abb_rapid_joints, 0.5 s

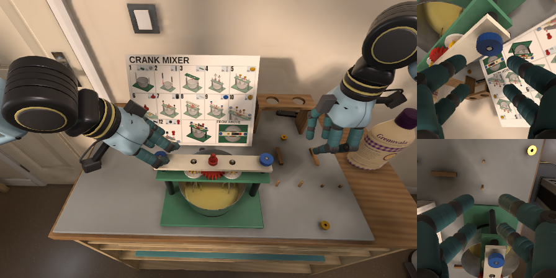R joints 98 66 -80 119 101 -103 -128, 402 -248 1095, 0 0 -100, -100 -5 0, 24, tips 18 -20 131, 19 20 131, -19 20 131, -19 -20 131. L joints 84 65 -70 140 87 -72 -61, 390 101 1096, 34 -42 -84, 74 67 -4, 41, tips 18 28 131, 19 -29 131, -19 -27 131, -19 28 131. Torso joints 732. Base. Head 0 50. Camera 130 0 1428, 64 0 -77, 0 -100 0
T_ROB_R: MoveAbsJ [97.6,65.5,-80.4,119.3,100.7,-102.8,-127.6], vmax, fine, tool0;
T_ROB_R: g_MoveTo 23.9;
T_ROB_R: Set_thumb [18.3,-20.4,131.3];
T_ROB_R: Set_index [18.6,19.8,130.6];
T_ROB_R: Set_middle [-18.6,19.7,130.6];
T_ROB_R: Set_ring [-18.6,-19.5,130.8];
T_ROB_L: MoveAbsJ [84.5,65.0,-69.7,139.5,86.9,-71.8,-61.5], vmax, fine, tool0;
T_ROB_L: g_MoveTo 41.0;
T_ROB_L: Set_thumb [18.3,28.5,130.8];
T_ROB_L: Set_index [18.6,-28.7,131.2];
T_ROB_L: Set_middle [-18.6,-27.4,130.7];
T_ROB_L: Set_ring [-18.6,27.7,131.2];
Set_torso [731.9];
Set_base [0.0,0.0,0.0];
Set_head [0.1,50.0];

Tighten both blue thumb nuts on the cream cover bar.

T_ROB_R: MoveAbsJ [99.1,59.0,-81.5,120.8,102.1,-101.5,-134.4], vmax, fine, tool0;
T_ROB_R: g_MoveTo 25.5;
T_ROB_R: Set_thumb [18.3,-20.9,131.5];
T_ROB_R: Set_index [18.6,21.2,130.9];
T_ROB_R: Set_middle [-18.6,21.1,130.9];
T_ROB_R: Set_ring [-18.6,-20.9,131.1];
T_ROB_L: MoveAbsJ [93.3,51.8,-75.4,132.6,89.5,-88.8,-37.4], vmax, fine, tool0;
T_ROB_L: g_MoveTo 40.5;
T_ROB_L: Set_thumb [18.3,28.2,130.8];
T_ROB_L: Set_index [18.6,-28.4,131.1];
T_ROB_L: Set_middle [-18.6,-27.4,131.2];
T_ROB_L: Set_ring [-18.6,27.8,131.4];
Set_base [-0.1,0.0,0.0];
